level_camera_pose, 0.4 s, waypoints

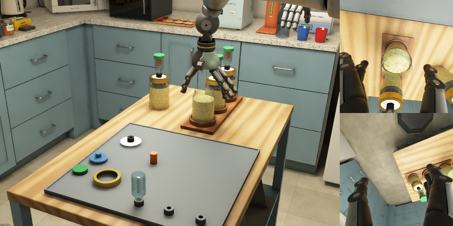R 471 283 1481, 0 100 0, -67 0 -74, 126, tips 0 -75 145, 23 74 147, 0 74 147, -23 74 147. L 123 488 1293, 0 100 0, -93 0 36, 126, tips 0 74 146, 23 -99 132, 0 -73 147, -23 -102 130. Base. Camera 615, 0 40 92, 100 -1 0
R618571620500600500433500426126t500500500i500500500m500500500r500500500 L531622573500600500407500536126t500500500i500500500m500500500r500500500 B500500500

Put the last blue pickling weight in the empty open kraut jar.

L530615573500600500407500536102t500486500i500497497m500515500r500499499
